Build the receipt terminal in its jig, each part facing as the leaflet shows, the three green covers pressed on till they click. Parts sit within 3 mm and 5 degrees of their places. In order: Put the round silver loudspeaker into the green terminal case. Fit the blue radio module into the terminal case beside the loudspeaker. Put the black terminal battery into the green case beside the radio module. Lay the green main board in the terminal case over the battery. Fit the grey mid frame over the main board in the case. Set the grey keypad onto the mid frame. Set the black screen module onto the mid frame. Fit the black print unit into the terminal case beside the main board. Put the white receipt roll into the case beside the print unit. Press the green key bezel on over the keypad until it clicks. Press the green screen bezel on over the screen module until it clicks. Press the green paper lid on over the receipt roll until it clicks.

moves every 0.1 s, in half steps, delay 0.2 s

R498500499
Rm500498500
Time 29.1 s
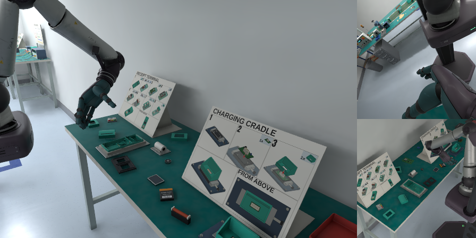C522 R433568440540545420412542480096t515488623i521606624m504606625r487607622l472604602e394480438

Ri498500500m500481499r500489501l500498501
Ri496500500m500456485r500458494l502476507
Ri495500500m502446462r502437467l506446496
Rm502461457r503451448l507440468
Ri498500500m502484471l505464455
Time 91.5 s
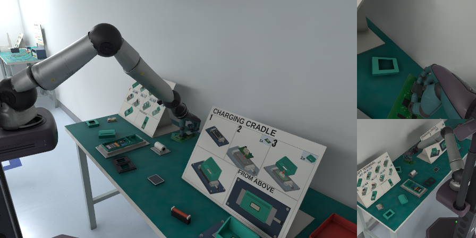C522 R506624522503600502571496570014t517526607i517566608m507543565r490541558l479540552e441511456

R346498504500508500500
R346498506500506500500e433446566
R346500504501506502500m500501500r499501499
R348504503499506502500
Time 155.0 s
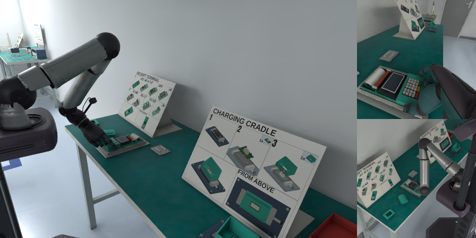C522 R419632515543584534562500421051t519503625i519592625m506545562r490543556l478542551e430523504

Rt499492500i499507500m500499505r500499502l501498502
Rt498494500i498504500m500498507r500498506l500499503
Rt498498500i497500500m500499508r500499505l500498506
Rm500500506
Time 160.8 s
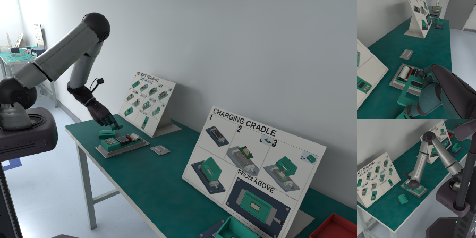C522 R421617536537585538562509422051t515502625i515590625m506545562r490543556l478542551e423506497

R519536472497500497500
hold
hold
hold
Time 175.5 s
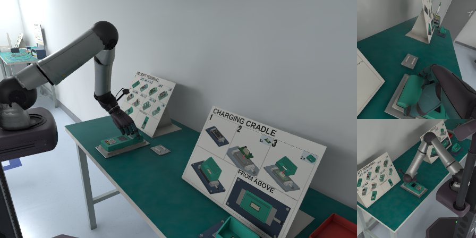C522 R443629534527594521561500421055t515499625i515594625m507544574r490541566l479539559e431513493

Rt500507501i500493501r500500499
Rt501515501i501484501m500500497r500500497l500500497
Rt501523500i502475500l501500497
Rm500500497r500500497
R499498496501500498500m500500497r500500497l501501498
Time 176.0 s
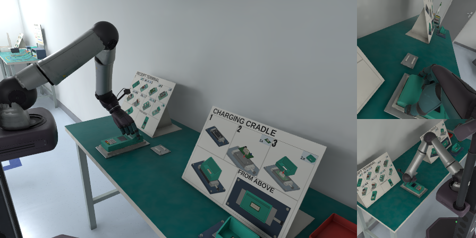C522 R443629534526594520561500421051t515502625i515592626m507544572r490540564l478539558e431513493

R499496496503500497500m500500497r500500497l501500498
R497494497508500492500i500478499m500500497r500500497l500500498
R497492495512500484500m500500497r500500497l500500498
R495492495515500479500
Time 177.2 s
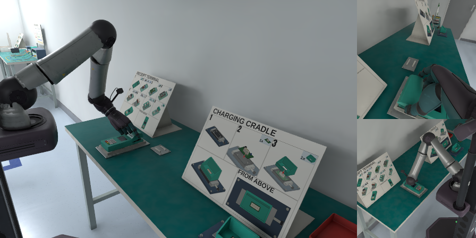C522 R443627534539587530561500421051t515502625i515591626m507545563r490542557l478541551e429512496

R504502501491500513500
R505504503490500515500
R505504503488500516500
R504506501490500515500
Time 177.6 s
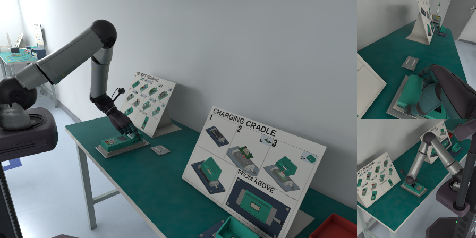C522 R443628534535590527561500421051t515502625i515591626m507545562r490542556l478542551e429512495

R502504501491500513500
R500504500
hold
R499502498
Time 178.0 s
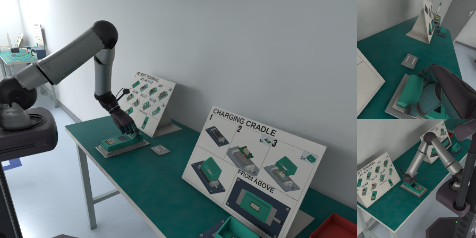C522 R444629534528593522561500421051t515502625i515591626m507545562r490542556l478542551e430513494

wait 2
R499504498t501528498i501473498r500501500
R499506498t502542494i503459494m500500501
R499510498t503544493i504456493
R499512498t503545492i504456492
R499514498i503455492
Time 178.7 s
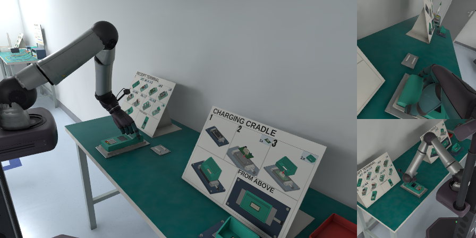C522 R443629535527594521561500421050t515503625i515591626m507545563r490543556l478542551e431513494

R501516498
hold
hold
R501510498t502534496i502465496m500500499
R501504498t500512500i500488500m500500499
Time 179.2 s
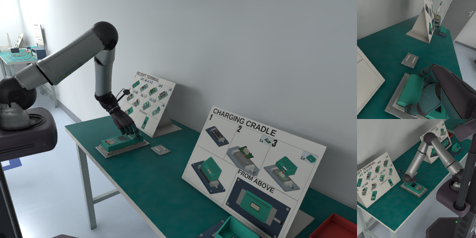C522 R443630534527594521561500421050t515503625i516591626m507545563r490543556l478542551e431514494

R499500498t500499500i500501500m500500501
R499498498t500498500i500504500m500500501
Rt500496500i500505500
R499492496t500494500i500506500m500499505r500498503l500499501
R494464491i500503500m500500506r500499503l500498505
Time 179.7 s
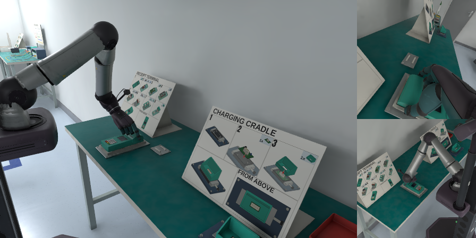C522 R444630534527594521561500421055t515500624i516595625m507545564r490543556l478542551e431513494

R483434482503500497500m500500506r500498506l500499504
R460408459512500491500m500499505r500499505e466420449
R439398435521498484500m500499504r500500504l501500502e450404437
R428400424526498481500r500500502l500500502e439400434
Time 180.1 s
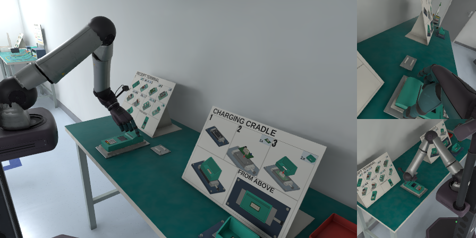C522 R442623533528594522561501421062t515494624i516598625m507544570r490541561l478540555e429509492

R430410424526498481500m500500502r500500502l500500502
R441426435521500486500l500500502
R454442450516500490500r500500502
R473464468
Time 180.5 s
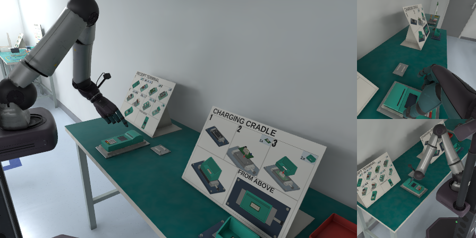C522 R430606521537586536563505422062t515494624i516598625m507543574r490541565l478540558e419492481

hold
Rl501499501
hold
hold
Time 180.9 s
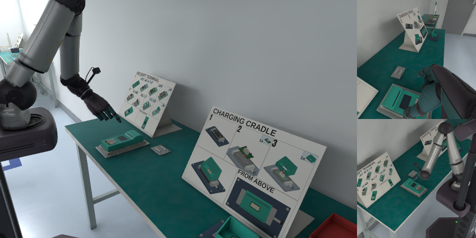C522 R426599516540582540563507423062t515494624i516598625m507543574r490541566l478540559e411484475

hold
hold
hold
hold
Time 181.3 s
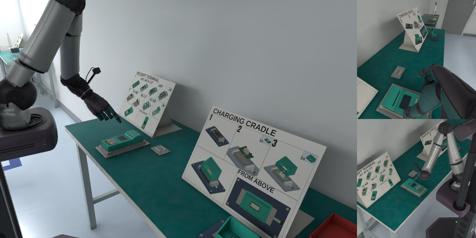C522 R426600516540582540563507423062t515494624i516598625m507543574r490541566l479539560e411484474

hold
hold
hold
hold
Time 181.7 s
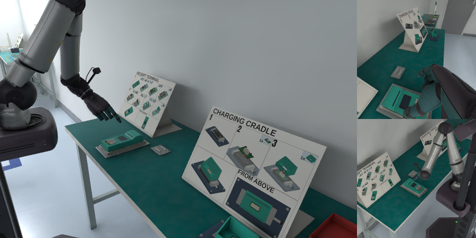C522 R426600516540582540563507423062t515494624i516598625m507543574r490541566l479539560e411484474

done
